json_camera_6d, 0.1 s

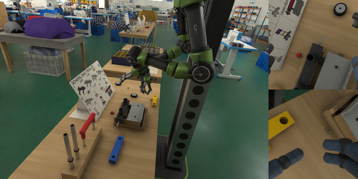R 91 37 1183, -8 98 -19, -58 -20 -79, 28, tips 0 -23 129, 12 22 130, -12 22 131. L -14 -41 1000, -36 56 75, 93 24 27, 126, tips 0 75 146, 12 -74 147, -12 -74 147. Base. Camera 685, 7 -87 -49
{"right": {"position": [0.091, 0.037, 1.183], "rotation": [0.811, -0.048, -0.583, -0.579, -0.202, -0.790], "gripper": 0.028, "thumb": [0.000, -0.023, 0.129], "index": [0.012, 0.022, 0.130], "middle": [-0.012, 0.022, 0.131]}, "left": {"position": [-0.014, -0.041, 1.000], "rotation": [0.030, -0.793, 0.608, 0.933, 0.241, 0.268], "gripper": 0.126, "thumb": [0.000, 0.075, 0.146], "index": [0.012, -0.074, 0.147], "middle": [-0.012, -0.074, 0.147]}, "base": [0.000, 0.000, 0.000]}

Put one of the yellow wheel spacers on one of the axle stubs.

{"right": {"position": [0.123, 0.049, 1.198], "rotation": [0.835, 0.103, -0.541, -0.539, -0.047, -0.841], "gripper": 0.029, "thumb": [0.000, -0.024, 0.129], "index": [0.012, 0.023, 0.130], "middle": [-0.012, 0.022, 0.130]}, "left": {"position": [-0.014, -0.041, 1.001], "rotation": [0.030, -0.793, 0.609, 0.933, 0.241, 0.268], "gripper": 0.126, "thumb": [0.000, 0.075, 0.146], "index": [0.012, -0.074, 0.146], "middle": [-0.012, -0.074, 0.146]}, "base": [0.000, 0.000, 0.000]}
